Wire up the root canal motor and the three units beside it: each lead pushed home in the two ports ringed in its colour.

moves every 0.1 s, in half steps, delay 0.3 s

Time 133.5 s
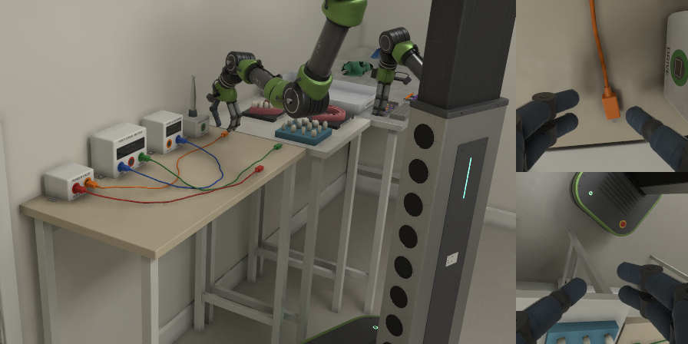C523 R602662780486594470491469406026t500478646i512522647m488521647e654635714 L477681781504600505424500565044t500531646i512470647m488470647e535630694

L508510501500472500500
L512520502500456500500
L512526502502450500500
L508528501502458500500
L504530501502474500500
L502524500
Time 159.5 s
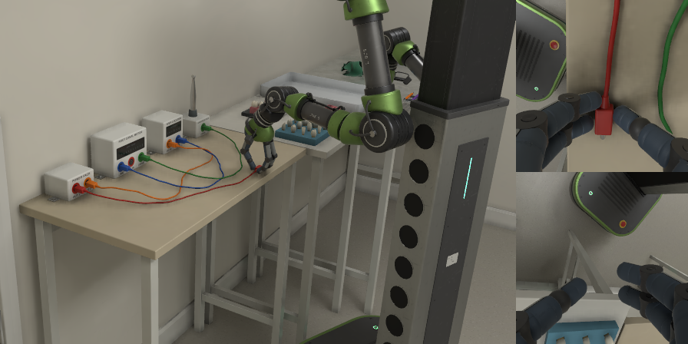C523 R602662780486594470491469405026t500478646i512522647m488521647e654635715 L506688710503600506412500547013t500518645i512492647m488486646e581630638

L497462491t500479490i500515492m500515494
L490430478500490500500
L481404458500474500500t500482492
L468398448500460500500
L473424459500464500500
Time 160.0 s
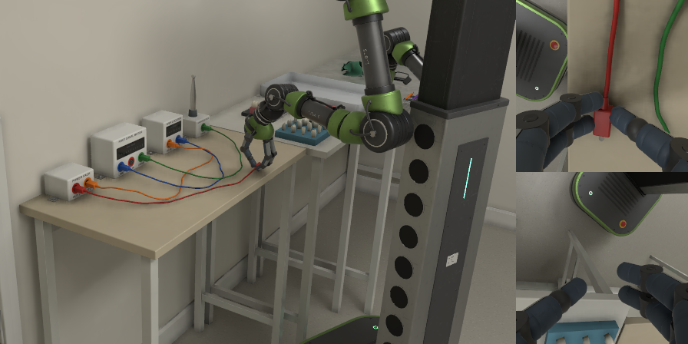C523 R602662780486594470491469406026t500478646i512522647m488521647e654635715 L505684709503600506411500546007t500515643i512493646m488487646e582630639

hold
L493486491
hold
hold
hold
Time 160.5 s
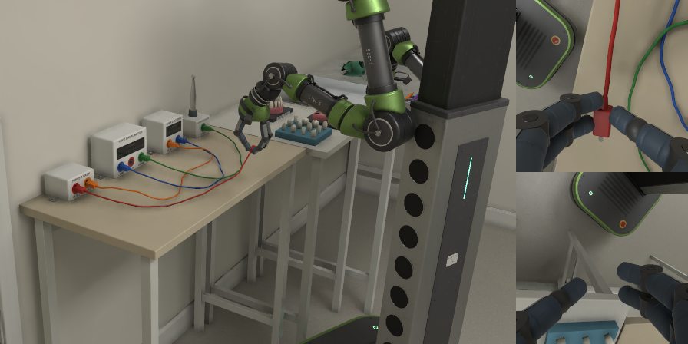C523 R602662780486594470491469406026t500478646i512522647m488521647e654635715 L501670702502600507404500529007t500514643i512493646m488487646e584630642

L469498503498488500500
L438498508498474500500
L399498509498454502500
L381498506498438502500
L375498497498428502500
L378496487498422502500
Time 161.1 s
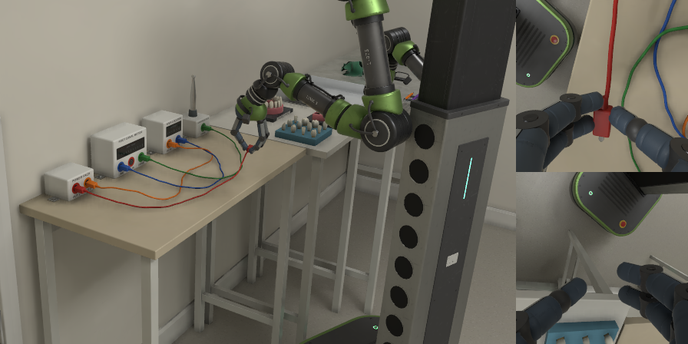C523 R602662780486594470491469405026t500478646i512522647m488521647e654635715 L495670703502600506402500521007t500514643i512493646m488487646e578633647

L386494476498422502500
L392494469498420502500
L394492466498420500500
L393494463498420500500
L387496462496420499500
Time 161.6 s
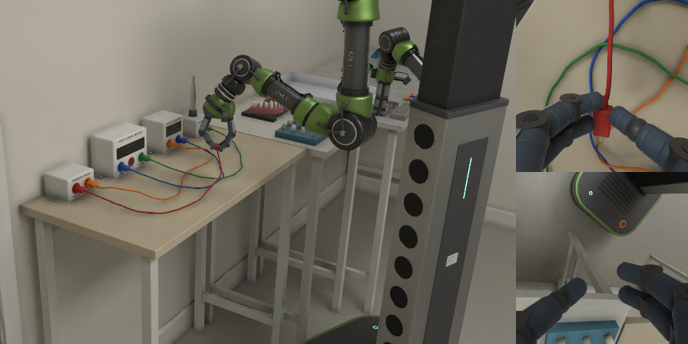C523 R602662780486594470491469406026t500478646i512522647m488521647e654635715 L471670701499600505404500472007t500514643i512493646m488487646e558637662

L381506461496422499500
L379528459496430499500
L381554459498442500500
L391566473500462500500
L402562489
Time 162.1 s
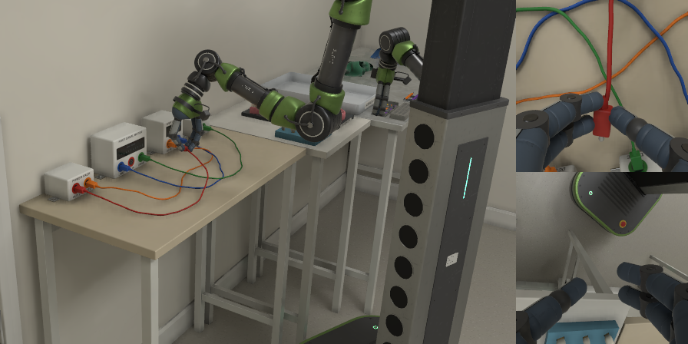C523 R602662780486594470491469406026t500478646i512522647m488521647e654635714 L448670694498600502433500426007t500514643i512493646m488487646e535635672

L420544507
L438524516
L461508516
hold
hold
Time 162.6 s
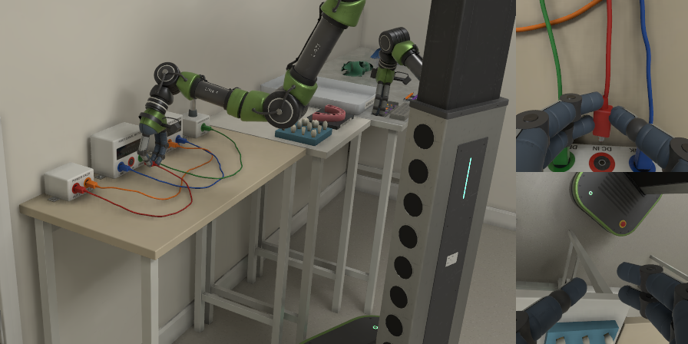C523 R602662780486594470491469405026t500478646i512522647m488521647e654635714 L428682691498600501451500413007t500514643i512493646m488487646e518628677

L500498500500500502500
hold
hold
L495498505
L488498512
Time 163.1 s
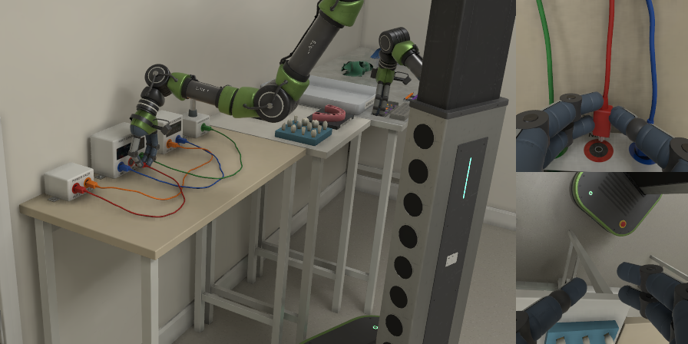C523 R602662780486594470491469405026t500478646i512522647m488521647e654635714 L424682693497600501451500413007t500514643i512493646m488487646e515627678

L485498514
L488500510
L488498508
L489498506
L491496505502502502500
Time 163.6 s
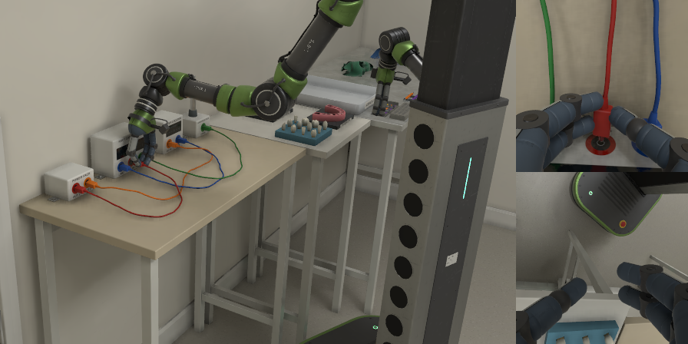C523 R602662780486594470491469406026t500478646i512522647m488521647e654635714 L422683694497600501451500413007t500514643i512493646m488487646e513626679

hold
hold
hold
L489498506
L482496509
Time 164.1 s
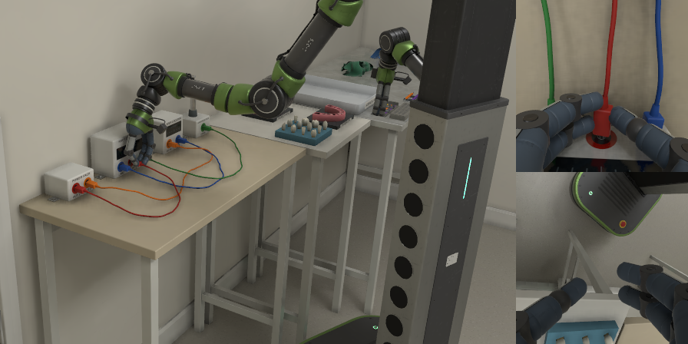C523 R602662780486594470491469405026t500478646i512522647m488521647e654635714 L421682695497600501450500413007t500514643i512493646m488487646e512625680

L476494512
L473494514
L480496511
hold
L489494506
L498496502
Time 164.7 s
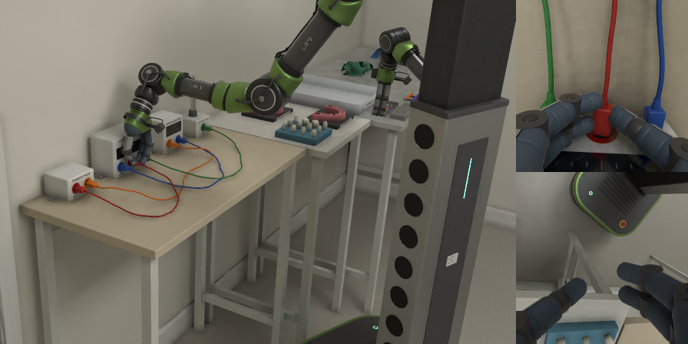C523 R602662780486594470491469405026t500478646i512522647m488521647e654635715 L419683696498600501450500413007t500514643i512492646m488487646e509623681

L502496498
L507496497
hold
hold
hold
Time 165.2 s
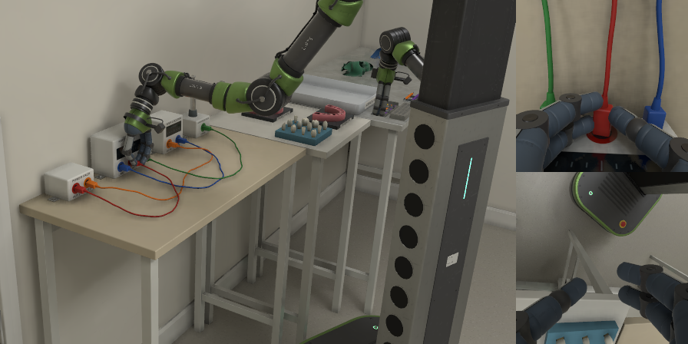C523 R602662780486594470491469405026t500478646i512522647m488521647e654635715 L419683696497600501450500414007t500514643i512492646m488487646e511624680

hold
Lt500485494i500513494m500513495
L502496500t500494498i500502497m500504498
Lt500504501i500491500m500495500
Lt500508502i500487501m500492501
Lt500508502i500486501m500492501
L504492501i500492501m500495501
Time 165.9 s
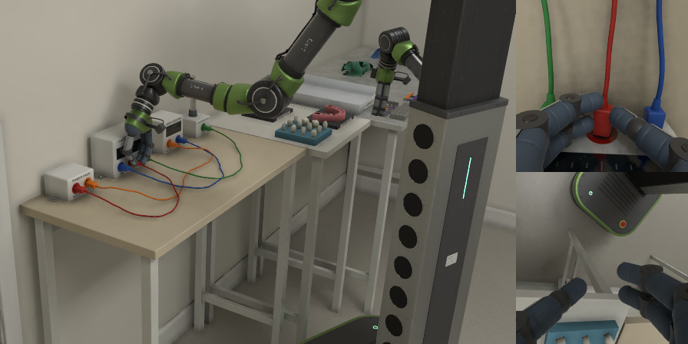C523 R602662780486594470491469405026t500478646i512522647m488521647e654635714 L419682696497600502450500414009t500515644i512491646m488486646e511625680

L511470496t500502500i500497500m500498500
L524442488
L543422477
L564416472500500498500
L578436497503510496500
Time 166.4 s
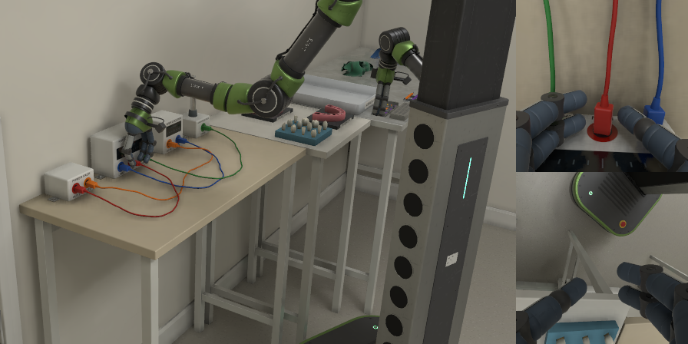C523 R602662780486594470491469406026t500478646i512522647m488521647e654635714 L420680695496600502450500414027t500523646i512478647m488479647e512625679

L588460529505520493500
L601480560508532489500
L613486574510540488500
L627484575513546486500
L634480570513550486500
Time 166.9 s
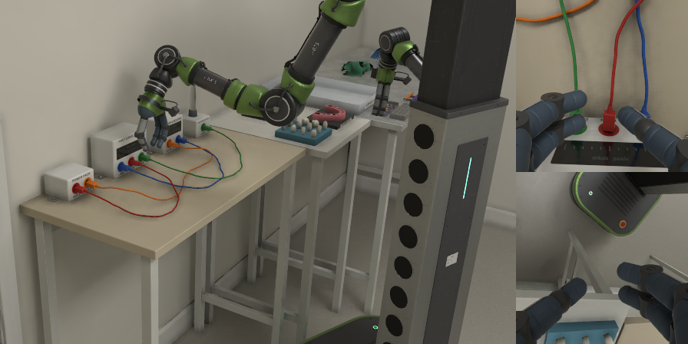C523 R602662780486594470491469405026t500478646i512522647m488521647e654635714 L433668695498600504445502417027t500523645i512478647m488479647e523631677

L640476561513552486500
L641474553513552486500
L633474543511550486500
L618474532508544487500
L582482520506530491500
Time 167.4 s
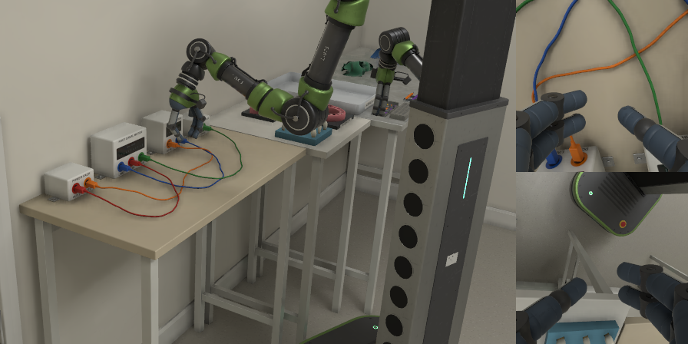C523 R602662780486594470491469406026t500478646i512522647m488521647e654635714 L458664709509599510422513439027t500523645i512478647m488478647e539635673

L547490510
L518496503502506498500
hold
hold
hold
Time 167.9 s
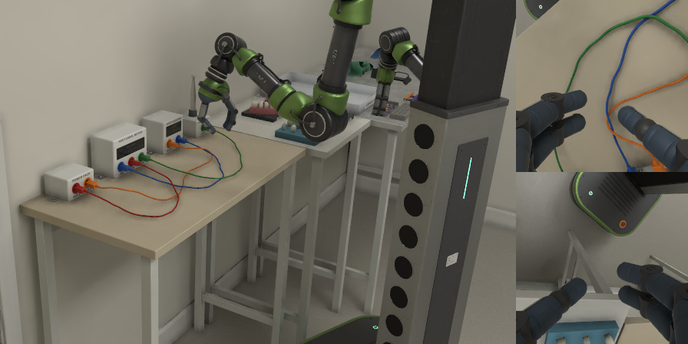C523 R602662780486594470491469406026t500478646i512522647m488521647e654635715 L477661715518598511411521460027t500523645i512478647m488478647e547637670

hold
hold
hold
hold
hold
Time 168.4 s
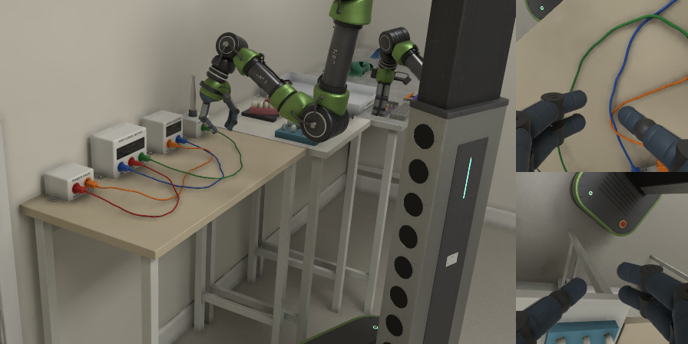C523 R602662780486594470491469406026t500478646i512522647m488521647e654635714 L477660715518598511411521460027t500523645i512478647m488478647e547637670

hold
hold
hold
hold
hold
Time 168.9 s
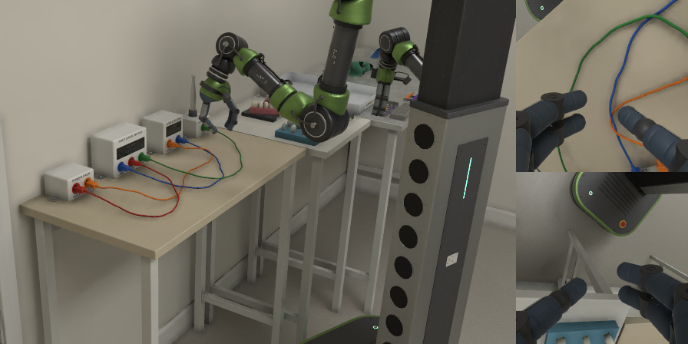C523 R602662780486594470491469406026t500478646i512522647m488521647e654635714 L477660715518598511411521460027t500523645i512478647m488478647e547637670

done
